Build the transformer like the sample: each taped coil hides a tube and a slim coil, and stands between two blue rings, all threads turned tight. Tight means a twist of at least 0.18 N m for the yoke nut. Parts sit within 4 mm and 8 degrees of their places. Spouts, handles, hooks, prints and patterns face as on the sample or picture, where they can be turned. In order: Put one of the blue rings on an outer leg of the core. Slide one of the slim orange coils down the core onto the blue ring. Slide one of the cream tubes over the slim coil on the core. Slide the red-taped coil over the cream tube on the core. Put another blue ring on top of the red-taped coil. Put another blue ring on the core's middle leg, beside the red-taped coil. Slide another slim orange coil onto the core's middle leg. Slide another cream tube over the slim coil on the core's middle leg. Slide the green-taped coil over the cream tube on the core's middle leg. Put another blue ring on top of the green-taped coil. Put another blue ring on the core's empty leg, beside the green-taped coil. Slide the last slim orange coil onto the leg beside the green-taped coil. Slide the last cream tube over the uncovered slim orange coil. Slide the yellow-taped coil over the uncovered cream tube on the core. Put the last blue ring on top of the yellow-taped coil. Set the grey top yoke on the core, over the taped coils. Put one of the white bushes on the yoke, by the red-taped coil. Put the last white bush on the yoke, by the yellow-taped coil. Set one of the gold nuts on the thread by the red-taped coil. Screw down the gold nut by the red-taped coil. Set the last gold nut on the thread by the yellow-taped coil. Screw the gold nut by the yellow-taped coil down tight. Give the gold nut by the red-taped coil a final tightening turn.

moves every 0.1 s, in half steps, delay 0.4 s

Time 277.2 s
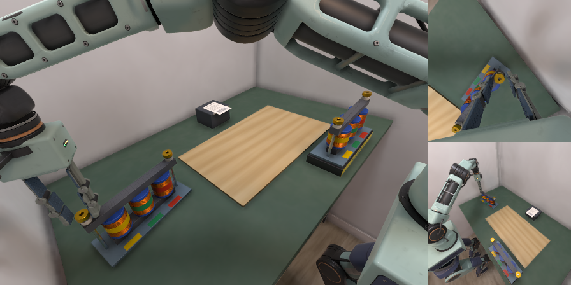C535 R422579313500600500407500462041e508498322

hold
R500500498500502500476
hold
hold
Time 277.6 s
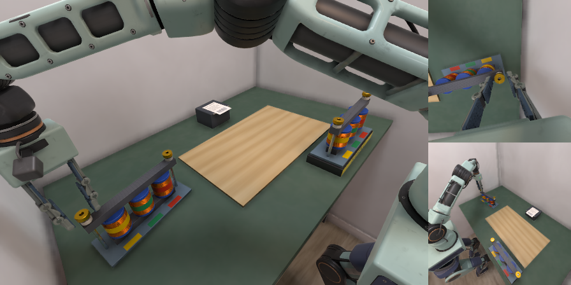C535 R422579313500600500442500419041e508500325

hold
hold
hold
R500500500500506500500
